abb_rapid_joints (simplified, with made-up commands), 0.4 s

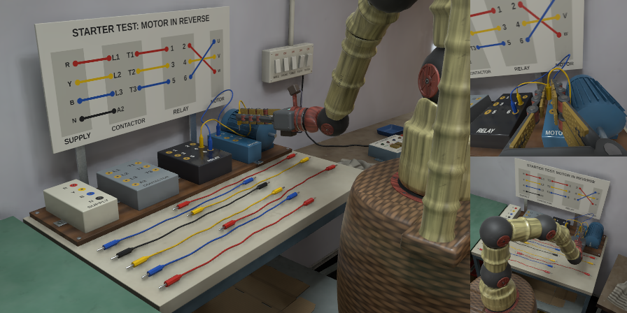R joints 34 5 96 51 132 63 26, 692 -222 146, 98 14 -12, 13 -99 -9, 11. Torso joints 304. Base. Camera -239 847 561, 63 -69 -35, -74 -67 -1
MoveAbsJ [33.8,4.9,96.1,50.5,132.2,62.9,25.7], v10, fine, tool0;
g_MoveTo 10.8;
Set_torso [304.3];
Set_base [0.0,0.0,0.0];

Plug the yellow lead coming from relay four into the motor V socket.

MoveAbsJ [26.0,11.5,95.4,44.8,151.7,60.2,13.5], v150, fine, tool0;
g_MoveTo 0.0;
Set_base [0.0,0.1,0.0];
